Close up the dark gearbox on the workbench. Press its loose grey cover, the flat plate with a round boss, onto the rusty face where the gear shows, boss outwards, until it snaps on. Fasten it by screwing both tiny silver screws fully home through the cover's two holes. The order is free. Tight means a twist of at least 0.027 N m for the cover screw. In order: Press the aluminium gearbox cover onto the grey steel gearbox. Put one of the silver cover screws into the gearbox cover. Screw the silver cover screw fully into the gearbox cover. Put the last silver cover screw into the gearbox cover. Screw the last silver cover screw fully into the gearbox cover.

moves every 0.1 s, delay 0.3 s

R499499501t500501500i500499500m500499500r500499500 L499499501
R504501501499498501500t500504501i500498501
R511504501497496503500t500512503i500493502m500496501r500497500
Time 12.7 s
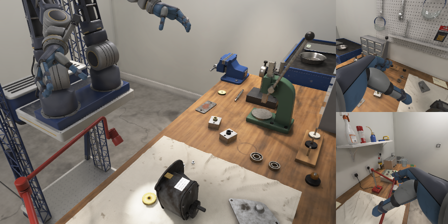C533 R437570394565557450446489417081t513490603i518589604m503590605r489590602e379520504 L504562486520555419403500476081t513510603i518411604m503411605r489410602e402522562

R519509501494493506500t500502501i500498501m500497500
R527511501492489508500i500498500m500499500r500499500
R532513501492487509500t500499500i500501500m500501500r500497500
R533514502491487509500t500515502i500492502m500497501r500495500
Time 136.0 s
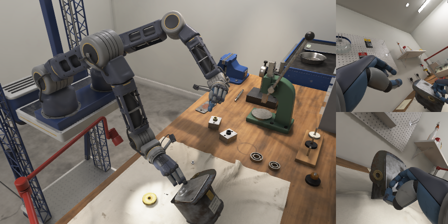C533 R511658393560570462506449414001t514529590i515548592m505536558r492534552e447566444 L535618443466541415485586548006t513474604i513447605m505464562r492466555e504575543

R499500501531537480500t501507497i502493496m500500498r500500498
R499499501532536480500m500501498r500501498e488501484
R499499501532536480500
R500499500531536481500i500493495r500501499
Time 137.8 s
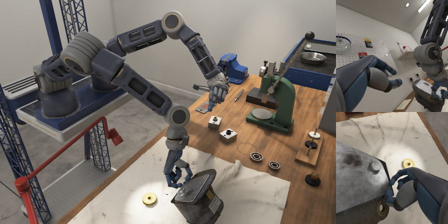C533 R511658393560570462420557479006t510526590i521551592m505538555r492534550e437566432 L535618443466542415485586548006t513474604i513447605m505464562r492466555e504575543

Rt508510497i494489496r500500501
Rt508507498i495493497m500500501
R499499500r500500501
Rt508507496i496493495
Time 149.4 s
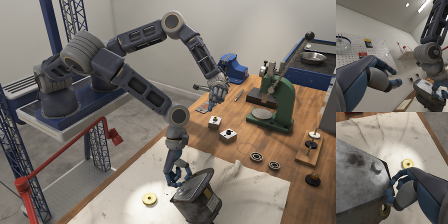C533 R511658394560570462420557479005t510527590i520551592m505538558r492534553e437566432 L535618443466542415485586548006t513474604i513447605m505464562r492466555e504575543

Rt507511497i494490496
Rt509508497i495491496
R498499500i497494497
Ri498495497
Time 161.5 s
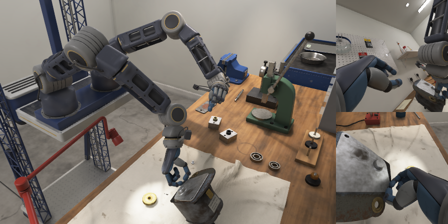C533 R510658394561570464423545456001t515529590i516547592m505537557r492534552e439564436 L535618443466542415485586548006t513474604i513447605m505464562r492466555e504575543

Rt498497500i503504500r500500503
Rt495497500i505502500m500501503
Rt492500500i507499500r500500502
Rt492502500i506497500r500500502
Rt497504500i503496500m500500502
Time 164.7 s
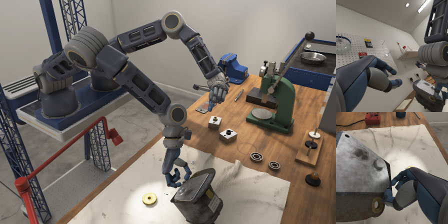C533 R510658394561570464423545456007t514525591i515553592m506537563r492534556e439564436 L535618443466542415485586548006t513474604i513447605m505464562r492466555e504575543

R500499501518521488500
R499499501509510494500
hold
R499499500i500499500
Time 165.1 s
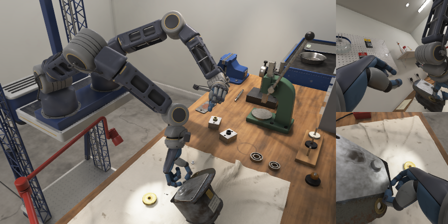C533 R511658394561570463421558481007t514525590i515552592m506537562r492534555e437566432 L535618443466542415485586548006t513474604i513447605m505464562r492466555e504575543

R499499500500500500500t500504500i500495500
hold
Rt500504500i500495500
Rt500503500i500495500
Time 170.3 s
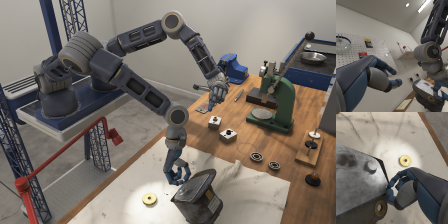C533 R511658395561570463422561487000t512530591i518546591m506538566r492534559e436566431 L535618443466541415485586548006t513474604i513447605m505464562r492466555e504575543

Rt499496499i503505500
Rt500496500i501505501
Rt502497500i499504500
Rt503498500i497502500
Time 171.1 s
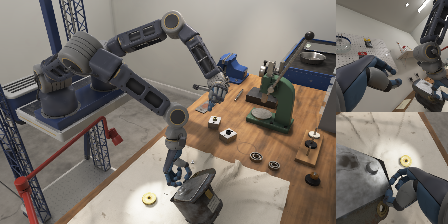C533 R511658394561570463422561487007t513526590i517552591m506538566r492534559e436566431 L535618443466542415485586548006t513474604i513447605m505464562r492466555e504575543

hold
R498498501t501500500i499501500 L499502501500499497500
R497497502 L500507501501497494500
R495494503 L500513501503494490500
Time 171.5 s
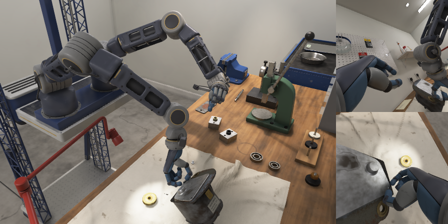C533 R511658395561570463422561487007t514526590i515553591m506537563r492534556e436566431 L535618443466542415485586548006t513474604i513447605m505464562r492466555e504575543

R493492504t500499500i499501500 L499517500505493486500
R493490505497500500500 L497518499506493484500
R494490506494499499500t500496500i499504500 L496519498506493484500
R495486507489497499500 L494520498507494484500
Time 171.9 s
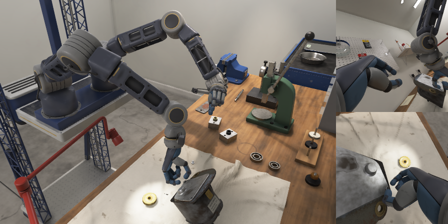C533 R509656396561570463422561487007t514525590i515554592m506537563r492534556e435564432 L535624443479549415494586551006t513474604i513447605m505464562r492466555e504574544

R497482508486496498500t500496500 L492519497508495484500
R501479508484496497500t500496500i500503500 L490518497509496484500
R504479506484495497500t500496500i500503500e504488518 L489518497509496484500
R506479506485494496500t499495500i499505500 L489518496509497484500
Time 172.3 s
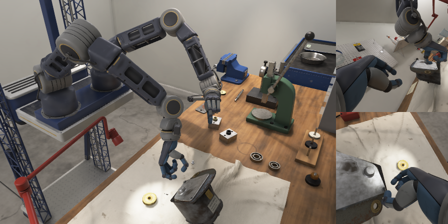C533 R507650398564563455424560475012t514522590i514557592m506537563r492534556e435556438 L534633442500560420509580560006t513474604i513447605m505464562r492466555e503572543

R508480505485493495500 L488517495510498484500
R510481504486492494500t499495500i499505500 L488517495510499485500
R510481503487492493500 L488517495510499485500
R510482502488491493500t499495500i500505499 L488517495511500485500e497496489
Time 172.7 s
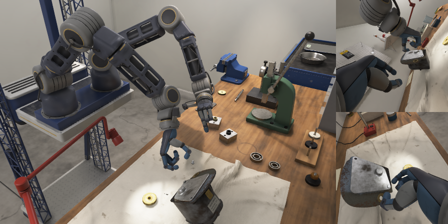C533 R510641400572547448430556454020t514517590i514562592m506537563r492534556e436551446 L530642440520568430524566571006t513474604i513447605m505464562r492466555e501568540

R512482502488490493500t500497500 L487518495511501485500e496495486
R512482502489489492500t500495501i500505500 L488518495511502485500e494495481
R512482502490488492500t500497501i499504501 L489518495512502485500e493494479
R513482500491487492500t500494504i499505504 L490517495512503486500e492495477
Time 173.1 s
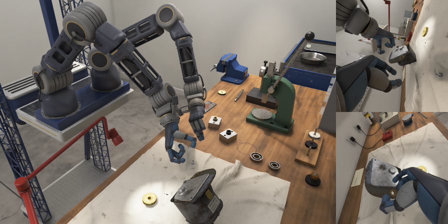C533 R516633401583529452444552436027t513512590i513567591m506537563r492534556e437549450 L526650438536572441536547580006t513474604i513447605m505464562r492466555e499566535

R513483500493487493500t500496503 L490518495512504486500
R510486500495489494500t500495506i500506507 L491519496512504486500
R508489501496491495500i500504505 L492519497512504487500
R504494501t500497504 L494516497510504490500
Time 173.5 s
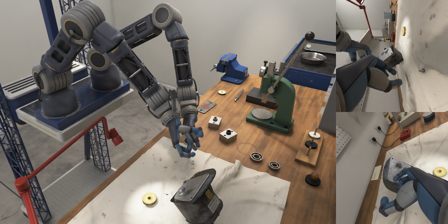C533 R522625402593514466463548420035t513507593i512572594m506537563r492534556e435548448 L522658436549573452548523584006t513474604i513447605m505464562r492466555e495564525

R501497501499498499500t500498502 L495512498508503493500
L497506499504502495500
L499502500
hold
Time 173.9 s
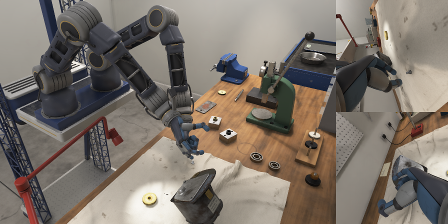C533 R525622402596508473473546416041t513503598i512576599m506537563r492534556e434548447 L520666435558571460555502583006t513474604i513447605m505464562r492466555e491563515

hold
hold
R499499500t500499501i500501502
Rt500496503i500505504
Rt501491505i500509505
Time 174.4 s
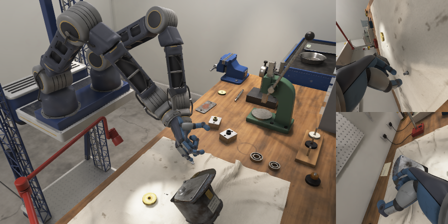C533 R525622402596508473473546416042t513502599i512577600m506537563r492534556e434548447 L520667435559570460556500583006t513474604i513447605m505464562r492466555e491563514

Rt502489504
Rt502491502i501507501
Rt499495500
hold
hold
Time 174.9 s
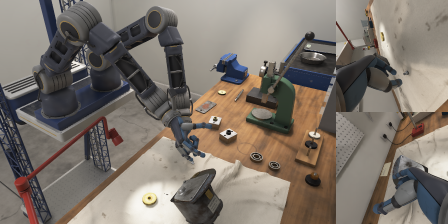C533 R525622402596508473473546416058t514491604i512587604m506537563r492534556e434548447 L520667435559570460556500583006t513474604i513447605m505464562r492466555e491563514

Rt499503501i500497501 L499506501501500500500
Rt500506502i500494502m500500499 L499512501
Rt500506501i500496501 L499512501
Rt500504501i500497501 L499508501
Rt500504501i500495501r500500499
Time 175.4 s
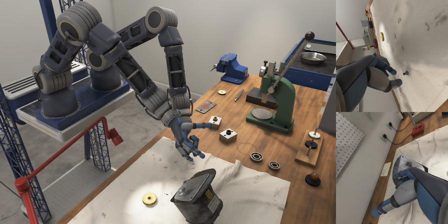C533 R525622402596508473473546416059t513490604i513588604m506537563r492534556e434548447 L520669435559571461556500583006t513474604i513447605m505464562r492466555e492565513

Rt499500500i499500500r500499500 L499500500
Rt500504500i500499500r500500499 Lt500497500i500505500
Rt500502499i500500499r500500501
Rt500501500i500499500r500501500 L499499501i500505500
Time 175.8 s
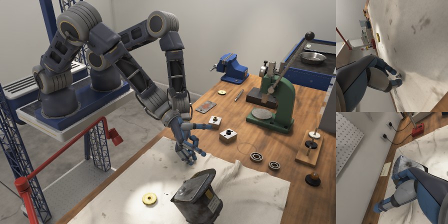C533 R525622402596508473473546416050t513496605i513581606m506537562r492534555e434548447 L520672435559571461556500583006t513474604i513447605m505464562r492466555e492567512

Rt500505501i500494501m500500498r500500498 Lt500497501
Rt500501500i500499500m499500500r500499500 Lt500499501
Rt500506500i500495500m500500499r500500499 Lt500497499i501505498m500500499
Rt500505500i500496500m500500497r500500498 Lt500499500i500501500m500499500
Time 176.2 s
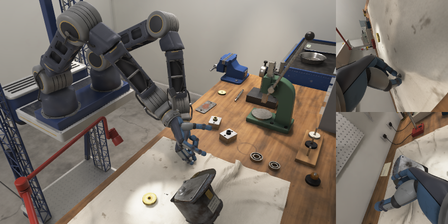C533 R525622402596508473473546416048t513498605i513581606m506537562r492534555e434548447 L520672435559571461556500583001t513472604i513451606m505464562r492466555e492567512

Rt500497499i500503499m500500501r500500501 Lt500498500
Rt500501500i500499500m500500501r500500501 Lt500499500
Rt500498499i500501499m500500503r500500502 Lt500494498i501505498m500500499r500500499
Rt500503500i500498500m500500501 Lt500493498i501506498m500500497r500500497
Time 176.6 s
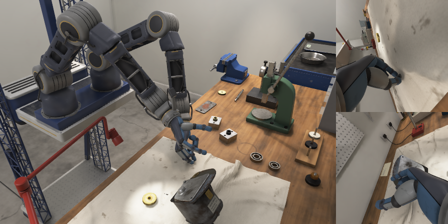C533 R525622402596508473473546416039t513504605i513575606m505537560r492534553e434548447 L520672435559571461556500583000t513470604i514453605m505463562r492466555e492567512

Rt500499500 Lt500495499
Rt500499500 Lt501495499i501505499m500500497
Li501506498m500500497r500500498
Ri500501500 Lt501496499i501505499
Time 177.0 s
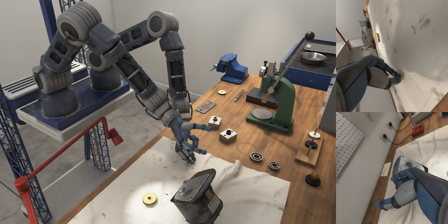C533 R525622402596508473473546416041t513503605i513576606m505537562r492534555e434548447 L520672435559571461556500583000t513468604i514454605m505463561r492466553e492567512

Lt500497499i500503499r500499498
Lt500498499i500502499r500499500
R499499501t500505500i500496500 Li500502499m500500501
R498498504500498499500t500511500i500490500 L499497500t500499499r500500502
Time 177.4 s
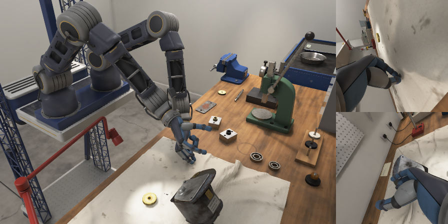C533 R525622402596508473473546416042t513502605i513576606m505537562r492534555e434548447 L520672435559571461556500583000t513468604i514454606m505463557r492466551e492567512

R497498507499496498500 L499494500500500501500t500499500i500501500m500501502
R496497510498494498500t500510500i500490500 L500490501497499503500
R496497513498493497500t500508500i500489500 L502487502494497505500t501495499i501504499
R496496515499492496500t500509500i500488500 L504483503491495508500t501496499m500500499
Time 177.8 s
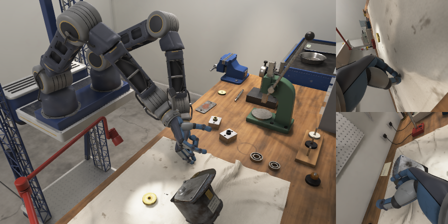C533 R525622403597507475475546415033t513508605i513570606m505537562r492534555e433548446 L519671435559571461556500583000t513469604i514454605m505463558r492465552e492566512

R496496514499492496500t500509500i500493500 L506479503488494511500r500500499
R496497514499492497500t500501499i500495499 L508477503487495512500t500498499i500503499
R496498515499491497500t501506499i501491498m500500499r500500499 L509478504487496513500m500500501
R496497514499491497500t500501499i500496499m500500501r500500501 L511478505487496514500i500502499r500500501
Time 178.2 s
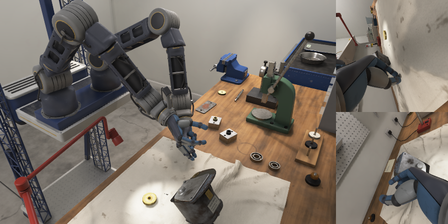C533 R523621409599502486486545412016t513518605i513558606m505537562r492534555e430547445 L521665436554572456550514585000t513468604i514454606m505464559r492465552e495565520

R497497515500491498500t500506499i500494499m500500499r500500499 L512478505488497514500t500498500
R498497515500491498500t500506499i500496499m500500497r500500497 L511479505488498514500m500500501
R499498514500491498500t500499500i500501500m499500500r499500500 L511479505488499514500
R499498514501491498500t499499501i499505501m500500501r500500501 L511479505488499514500
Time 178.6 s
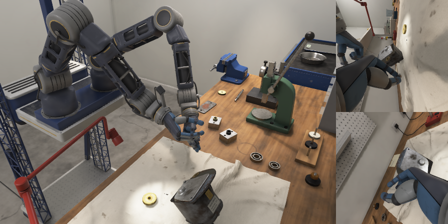C533 R522620415600498499500544410008t513523604i513551605m505536562r492534555e427546443 L525656437542572446539540583000t513469604i514454605m505464559r492466552e499567532

R499498515501491498500 L511479506488500515500r500500501
R500498514501491498500t500500501 L510479506489501515500i500501500
R501499514501491498500 L510479505490502515500
R501499514501491499500i500501500 L509478505490503516500m500500501
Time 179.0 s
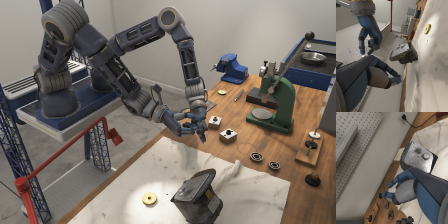C533 R522619422599495512513545412007t513524604i513552605m505536562r491534555e425546441 L530647438528569434527561575000t513469605i514454605m505464560r492465553e502571540

R501499514502491500500 L508478505490504516500t500499499
R503499515502491500500 L507478505491505516500
R503500514502491499500 L506478505492505516500
R504499514502491499500 L504477504492506516500t500499500
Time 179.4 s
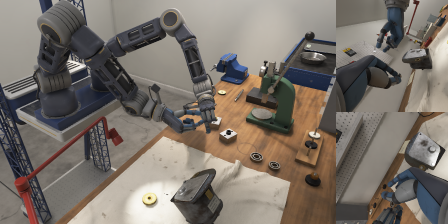C533 R523619429596493526526546415008t513524605i513554605m505537562r492534555e423547438 L534637440509563423513576563000t513468605i513453606m505464560r492465554e503573544

R504500513502491500500 L502477503493507516500
R504500510501493500500 L500477503494508516500
R503500507501495500500 L498478503495508515500
R501499504 L498481502497507512500
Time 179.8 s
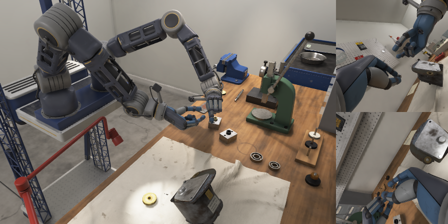C533 R525619435592492538537549421008t513524605i513554605m505537562r492534555e422549435 L536627442488553416498585553000t513469604i513453606m505464561r492465554e504575544

R499499502 L497486501498505509500
L498493501499503505500
hold
L499499500
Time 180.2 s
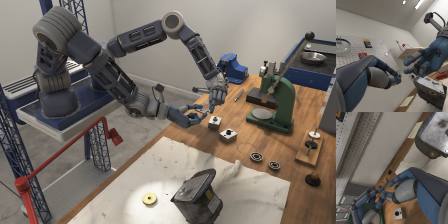C533 R526619438590491544542550424008t513524605i513554605m505537562r492534555e422550434 L535619443469543415486586549000t513469605i513453606m505464561r492465554e504575543

hold
hold
hold
R503500503507499502500
R507501505514499503500
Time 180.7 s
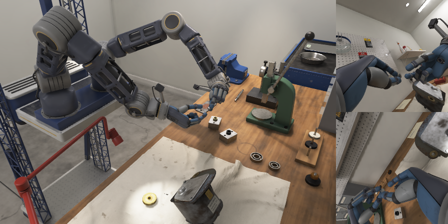C533 R526619438590491543542550424008t513524605i513554605m505537562r492534555e422550434 L535618443466542416485586549000t513469605i513453606m505464561r492465554e504576543

R509500504516500503500
R508498504515499503500
R506498504510499502500
R504499503505500501500
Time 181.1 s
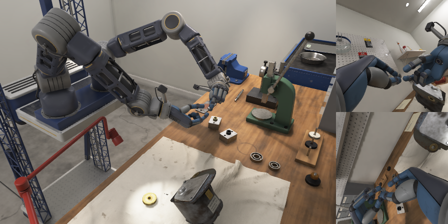C533 R529620439590487542540563434008t513524605i513554605m505537562r492534555e421551432 L535618443466542416485586549000t513469605i513453606m505464561r492465554e504576543

hold
R499498501501500500500
hold
hold
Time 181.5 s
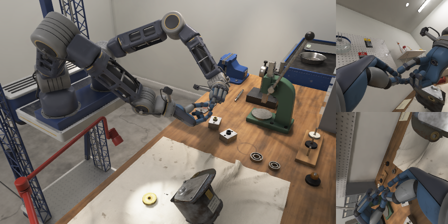C533 R531619440590485542539570441008t513524605i513554605m505537562r492534555e421553431 L535618443466542416485586549000t513469605i513453606m505464561r492465554e504576543

Rt500506500i500496500
hold
R500500501i500495500
Rt500505500i501495500
R499499500i501495500
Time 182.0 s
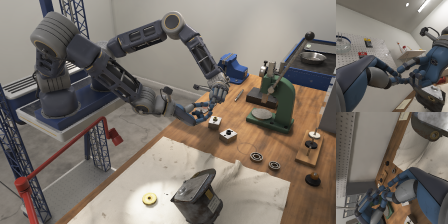C533 R531619440590485541539571441006t513527605i513553605m505537562r492534555e421553430 L535618443466542416485586549000t513469605i513453606m505464561r492465554e504576543

Rt500503499i500498499
Rt501507497i501494497m500500499r500500499
R499499501t501512496i501490496m500500497r500500497
Rt501511496
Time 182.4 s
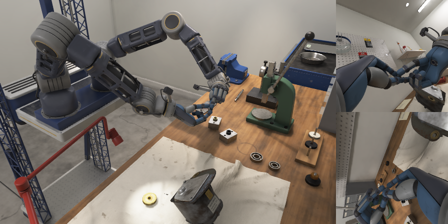C533 R531619440590485541539571441001t513530605i513549606m505537562r492534555e421553430 L535618443466542416485586549000t513469605i513453606m505464561r492465554e504576543

Rm500500497
Rm500500497r500500498
Rr500500498
Rm500500497r500500498
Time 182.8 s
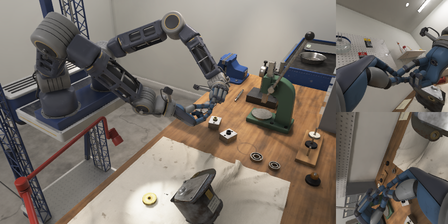C533 R531619440590485542539571441000t513531604i513549605m505537559r492534553e421553430 L535618443466542416485586549000t513469605i513453606m505464561r492465554e504576543

hold
Rm500500498r500500498
Rm500500498
hold
Rm500500498r500501498
Lt500499500i500501500
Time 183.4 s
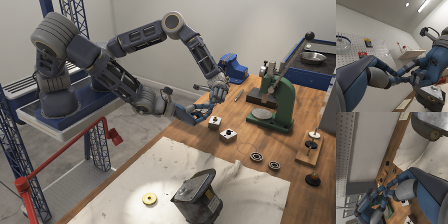C533 R531619440590485541539571441000t513531604i513549605m506537554r492534549e421553430 L535618443466542416485586549000t513469605i513453606m505464561r492465554e504576543

Lt500501500i500499500
Lt500503500i500497500
Rm500501499r500501499 Lt500506500i499494500
Li499494500m500500501r500500501
hold
Lr500501501
Lm500500501r500501501
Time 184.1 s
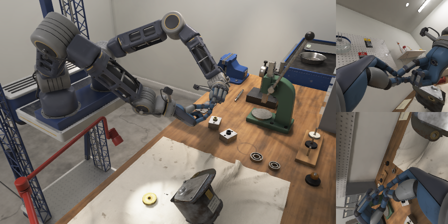C533 R531619440590485541539571441000t513531604i513549605m506537553r492535547e421553430 L535618443466542416485586549003t513473605i513450606m506464561r492465554e504576543

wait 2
R498499500
R497499499
R493500498
R490501497
R486501495
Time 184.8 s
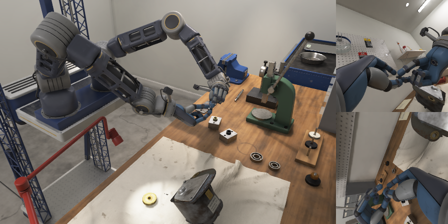C533 R531619440590485541539571441000t513531604i513549605m506538552r492536547e421553430 L535618443466542416485586549007t513475605i513447606m506464562r492466555e504576543

R484501494
R485501494
R489501495
R493500498
